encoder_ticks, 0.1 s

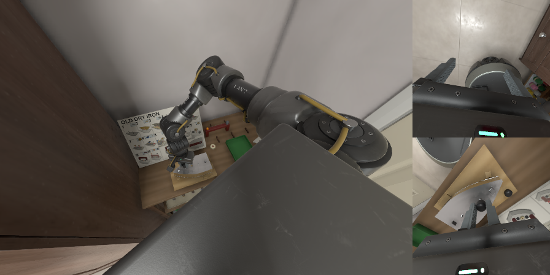R joints 80 18 -125 102 -54 -17 -138, 424 -163 905, 0 0 -100, 77 64 0, 22. L joints 0 4 129 38 3 -41 118, -57 452 570, 0 0 -100, 93 -36 0, 110. Torso joints 923. Base. Head -40 55. Camera 105 -46 1608, 44 -37 -82, -64 -77 0
2955,2256,630,3211,1429,1853,477,22,2046,2090,3513,2477,2079,1584,3393,110,923,0,0,2048,1593,2673

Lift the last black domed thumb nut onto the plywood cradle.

2956,2275,684,3202,1380,1868,732,17,2046,2090,3512,2477,2079,1584,3393,110,923,0,0,2048,1593,2673
